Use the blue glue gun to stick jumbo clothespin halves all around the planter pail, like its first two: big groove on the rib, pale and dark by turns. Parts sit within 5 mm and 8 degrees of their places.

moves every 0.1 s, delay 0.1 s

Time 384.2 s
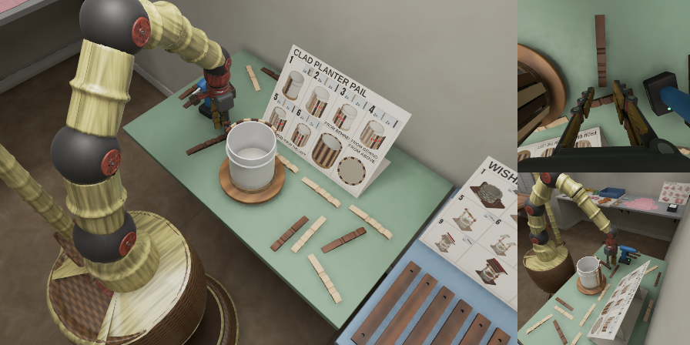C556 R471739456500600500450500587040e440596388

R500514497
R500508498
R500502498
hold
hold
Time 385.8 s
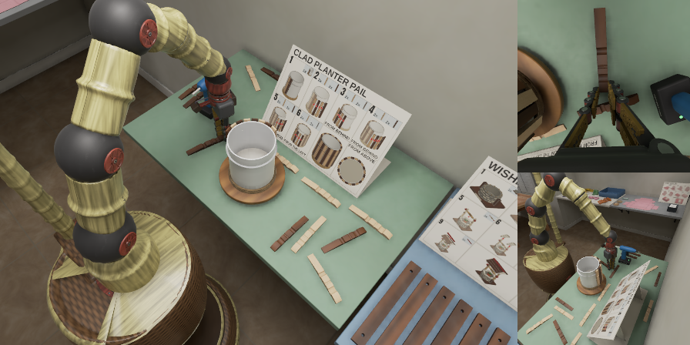C556 R471745455500600500451500587018e442598391

R500454506502496498500
R500442512503493497500
R501436517503490496500
R501433521503489495500
R501432522504488494500
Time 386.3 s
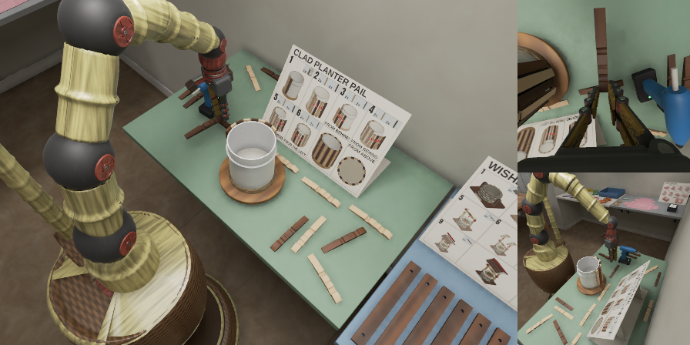C556 R471724459504600503444499583018e435589380

R501433521504488495500
R500433521505488495500
R497438521506486495500
R491445523508481493500
R478462525513472492500
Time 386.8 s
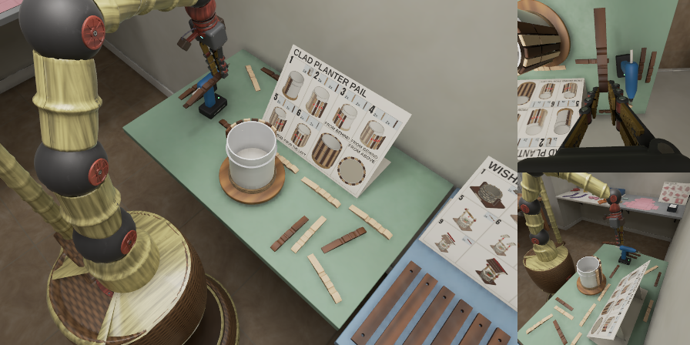C556 R471687472512598515425500566018e429583369

R466478527518465491500
R462492522519465493500
R464498517518469496500
R467503515517471498500
R467511510516474500500
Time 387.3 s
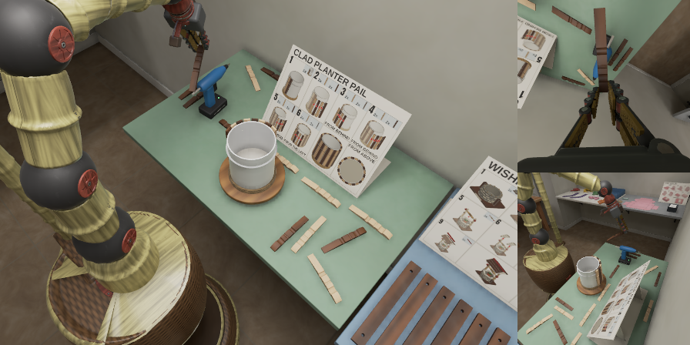C556 R457676484510589544402500522018e423580357

R466519504514477502500
R465525498513478502500
R463533494513480503500
R461539490512481504500
R466540489514484506500
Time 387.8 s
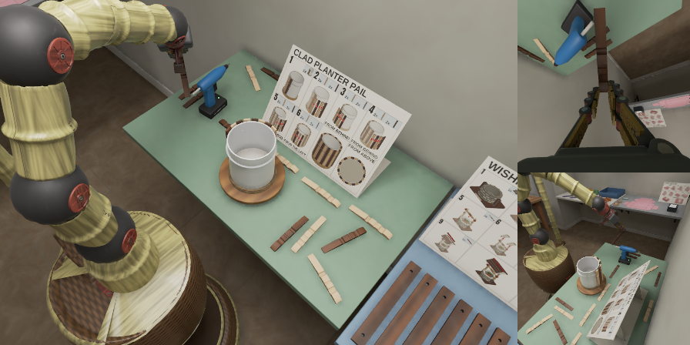C556 R437687488483573566403500475018e422583355

R474535490517488508500
R481532491520491510500
R489528492525494513500
R496527494530498515500
R502521495529500514500
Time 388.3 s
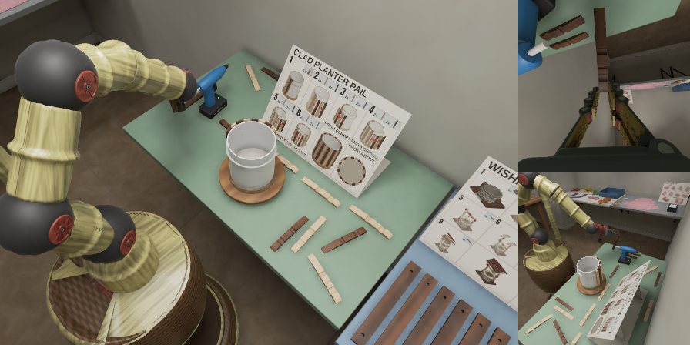C556 R424705484459546579411499455018e425600359

R504516495523501511500
R504508496513501507500
R501503496505501503500
Re495515489
R500499498
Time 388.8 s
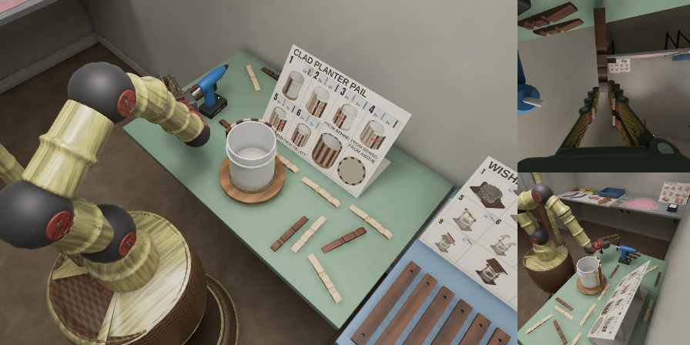C556 R425713483455511589411500455018e432617369

Re497511493
hold
hold
R500503497
R501507495
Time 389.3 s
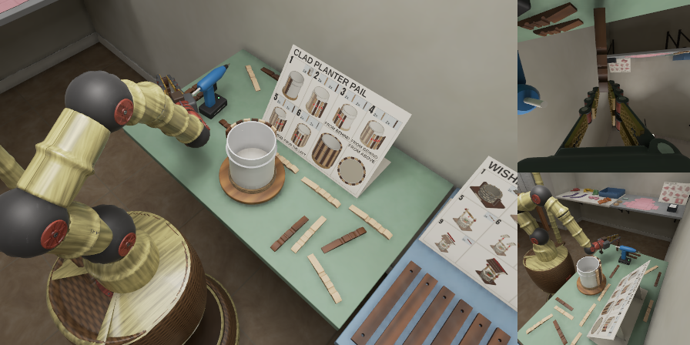C556 R425713483455511589411500455018e431619367

R504509491
R506508488499500499500
R508506482496500498500
R510508476493500497500
R513510473490500495500
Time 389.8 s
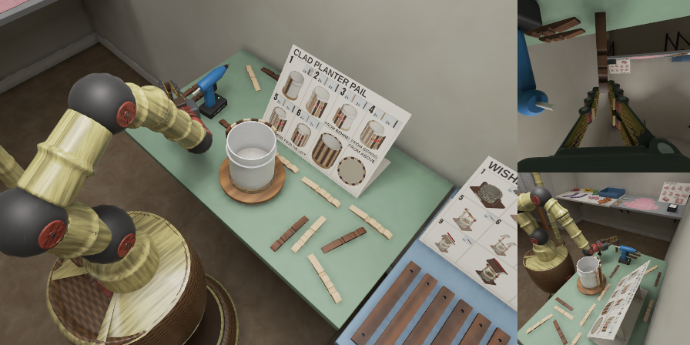C556 R427716478455513589411500455019e432620366

R514513471487500493500
R513516472484500492500
R512518474483500491500
R510518479483500491500
R507518483483500492500
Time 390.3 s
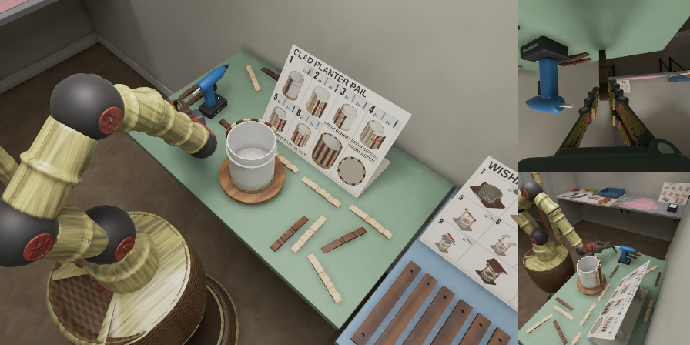C556 R434723465458537583411500455019e430612357

R505517487483500492500
R505517489482500491500
R505515490483500491500
R504514492483500491500
R502514494483500491500
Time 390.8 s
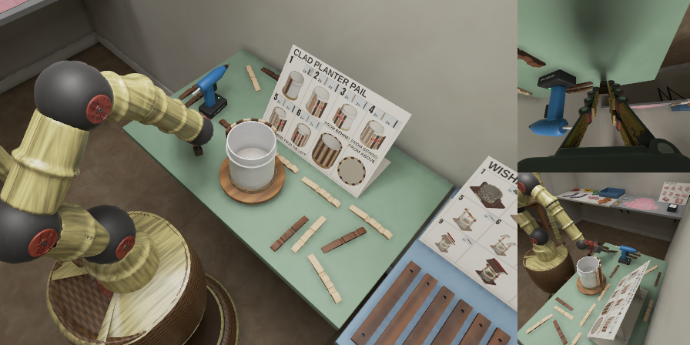C556 R437732459465563569411500455019e428604356

R501512496483500491500
R501511497483500492500
R501510498483500492500
R500509499484499492500
R499508500484499492500
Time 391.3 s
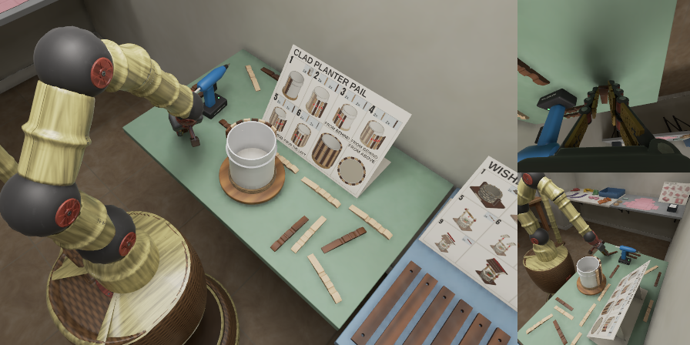C556 R438739457476585547410500455019e429596367

R499507500483500492500
R499506500484500491500
R500505500486500492500
R500503499489500494513
R500501499493500497500
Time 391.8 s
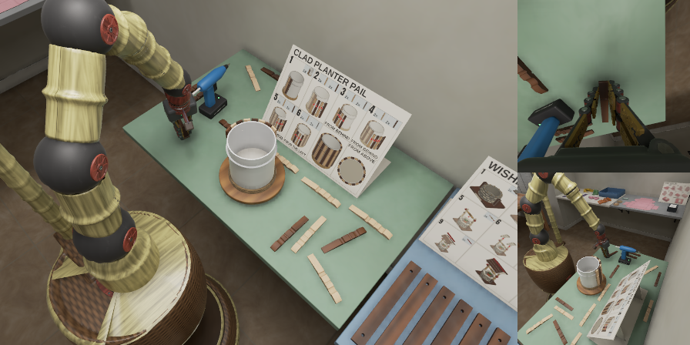C556 R437744457491598518411500455019e428592384

hold
hold
hold
hold
hold
